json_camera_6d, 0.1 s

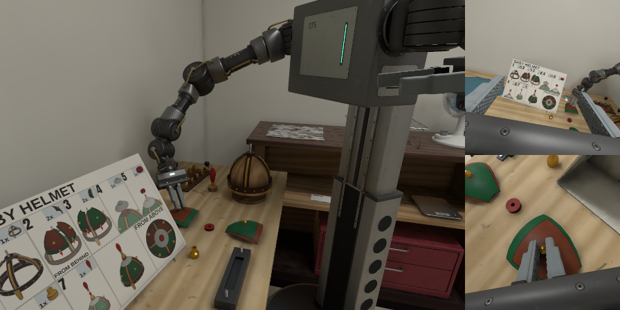R -179 171 944, 36 90 -24, -81 17 -56, 12. L 226 -99 382, -96 3 28, 26 -31 92, 110. Base. Camera 524, 1 -94 -33
{"right": {"position": [-0.179, 0.171, 0.944], "rotation": [0.462, -0.397, -0.793, -0.811, 0.173, -0.559], "gripper": 0.012}, "left": {"position": [0.226, -0.099, 0.382], "rotation": [-0.116, -0.952, -0.284, 0.258, -0.305, 0.917], "gripper": 0.110}, "base": [0.000, 0.000, 0.000]}

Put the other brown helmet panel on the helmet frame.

{"right": {"position": [-0.179, 0.155, 0.939], "rotation": [0.461, -0.398, -0.793, -0.811, 0.173, -0.559], "gripper": 0.000}, "left": {"position": [0.226, -0.099, 0.382], "rotation": [-0.116, -0.952, -0.284, 0.258, -0.305, 0.917], "gripper": 0.110}, "base": [0.000, 0.000, 0.000]}
